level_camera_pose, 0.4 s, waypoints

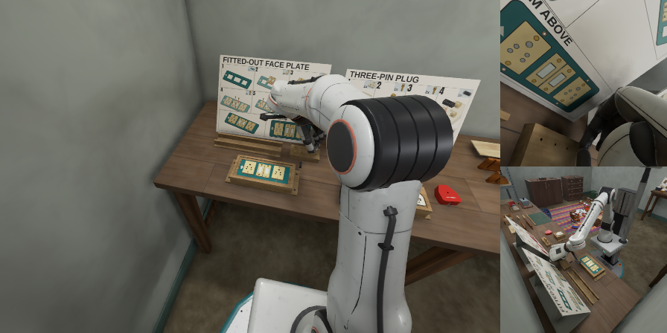R 258 576 590, 37 87 -34, 60 5 80, 0, tips 24 56 155, 26 76 157, 9 62 102, -14 58 91, -30 56 82. Base. Camera 606, 0 75 66, 100 0 0
R565644397537587466560505580000t500500500i500500500m500500500r500500500l500500500 B500500500

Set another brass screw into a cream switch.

Rt500502499i500497499m500500498r500500498l500500498
